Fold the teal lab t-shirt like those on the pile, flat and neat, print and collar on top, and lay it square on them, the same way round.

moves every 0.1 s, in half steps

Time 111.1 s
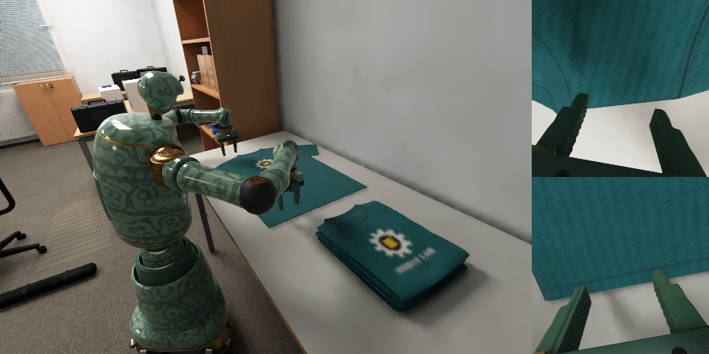C528 R514647457500600500587500549060e492589388 L438647595500600500413500452060e368592612

hold
hold
L498500499
hold
R498498499
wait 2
R498506499 L502506497
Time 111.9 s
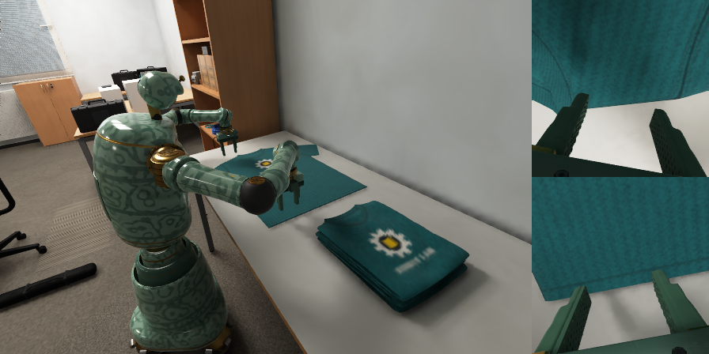C528 R514647458500600500587500548060e492589388 L438647595500600500413500451060e368592612

R500512500 L503512495
R501520498 L505520491
R501524498 L503524490
R499524497 L503526490
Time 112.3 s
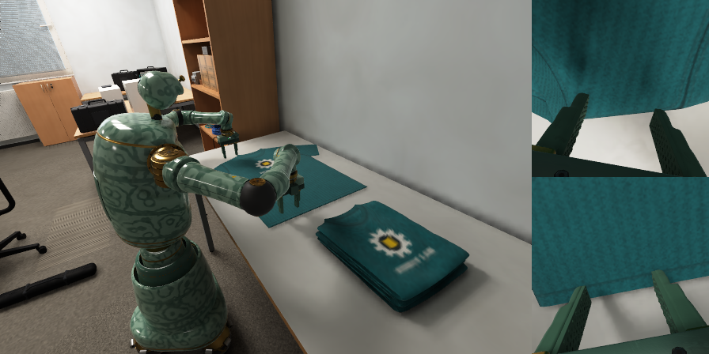C528 R515651457500600500587500548060e492590388 L439651593500600500413500451060e370594612

R499524497 L506524490
R501522498 L505520491
R500518500 L502516492
L500508496501500498500
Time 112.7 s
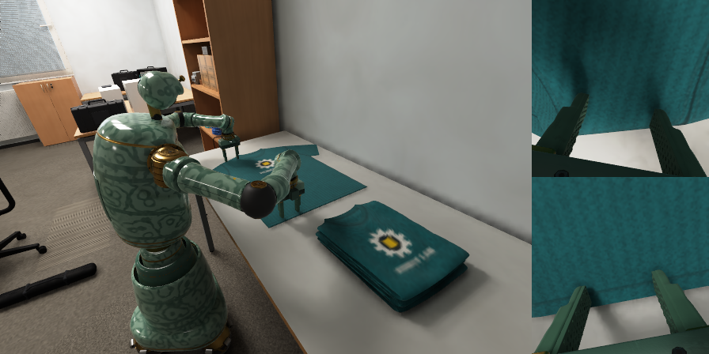C528 R515656457499600500588501548060e492592388 L440656591500600500413500451060e371596612

hold
R500498500501500498500
L500500500
hold
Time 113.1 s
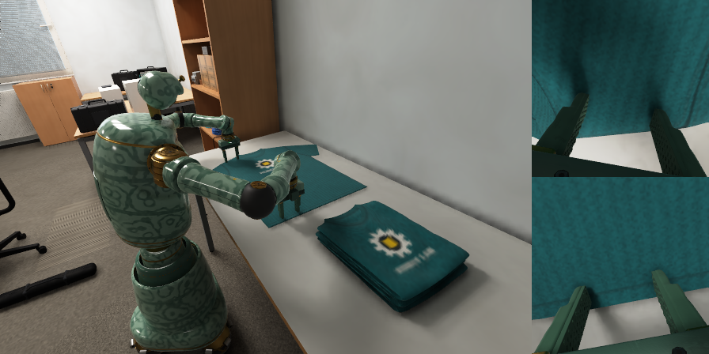C528 R515656457500600500587500548060e491592388 L441656591500600500413500451060e371596612

hold
R498502499 L498500499
R499504497 L498504499
R499506497 L498506499
R500504500 L500504500
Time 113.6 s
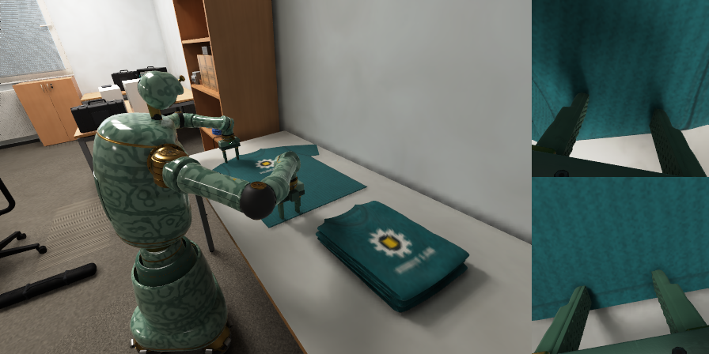C528 R515657457500600500587500548060e491592388 L440657591500600500413500451060e371597612

R500504500 L500504500
R498504499 L500504500
R498506499 L500506500
hold
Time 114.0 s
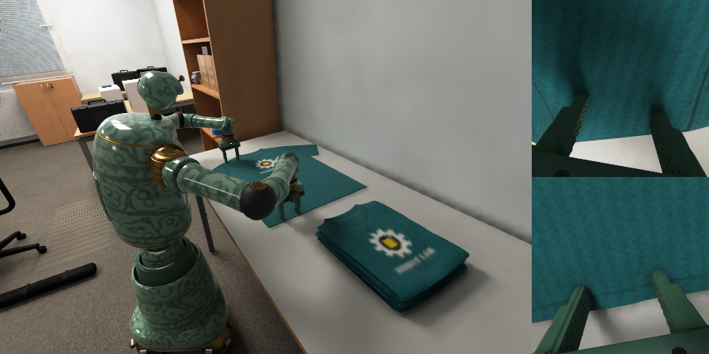C528 R515658457500600500587499548060e491593388 L440658591500600500413500451060e371597612

hold
R500506500
hold
R498504499500500500490 L500504500500500500490
R500504500500500500490 L500504500500500500490
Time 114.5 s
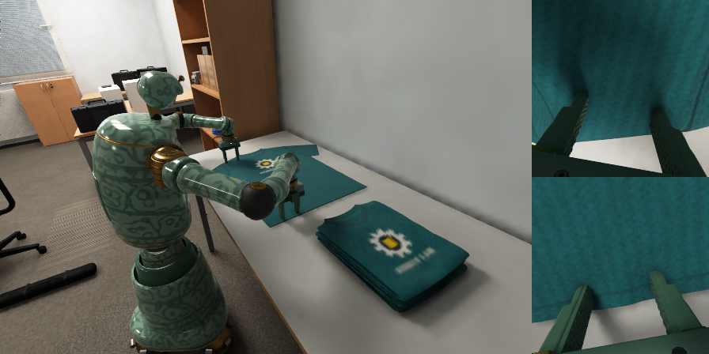C528 R515658457501600500587499548050e491593388 L440657591500600500413500451052e371597612

R500504500500500500504
L498504499500500500504
R500506500500500500495 L498506499500500500497
hold
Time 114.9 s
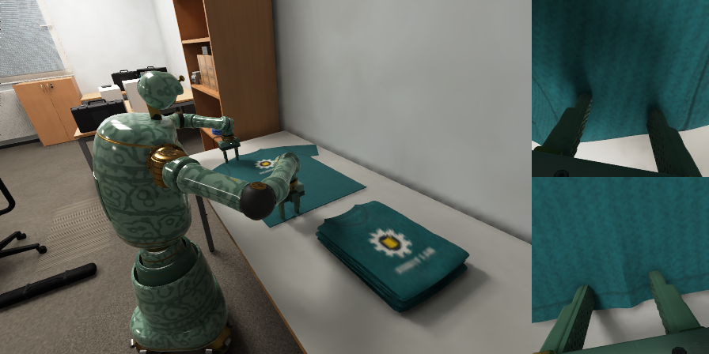C528 R515658457501600500587499548048e491593388 L440658591501600500413500451048e371597612

R498504499 L500504500
hold
R500504500499500502493 L500504500502500501492
hold
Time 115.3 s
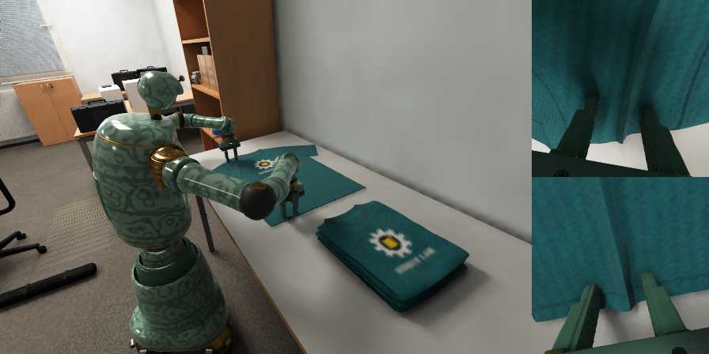C528 R515657457500600500587500548040e491593388 L440657591500600500413500451040e371597612

R500506500500500500494 L500506500500500500494
hold
R498504499500500500493 L497504501500500500494
hold
